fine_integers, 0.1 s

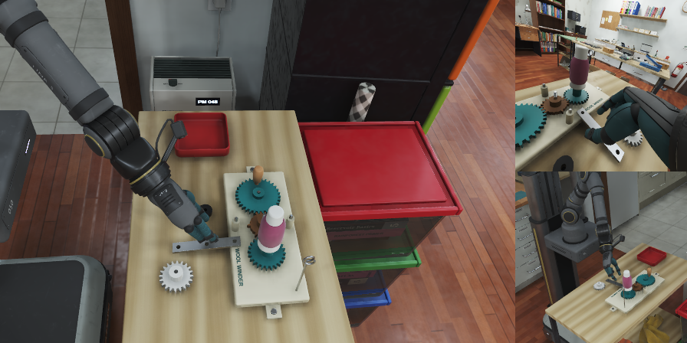R 536 -172 49, 52 10 -85, 30 -95 7, 19, tips 13 17 105, 13 62 105, 5 36 61. Base. Camera 501 -580 673, 16 64 -76, 99 -13 10
53556,-17187,4948,-29700,-4818,-8591,1921,1312,1717,10479,1289,6156,10537,542,3641,6089,0,0,0

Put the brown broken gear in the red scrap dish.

55103,-16513,7001,-28923,-10806,-5117,1911,1292,1663,10496,1287,6091,10532,541,3698,6184,-5,9,1
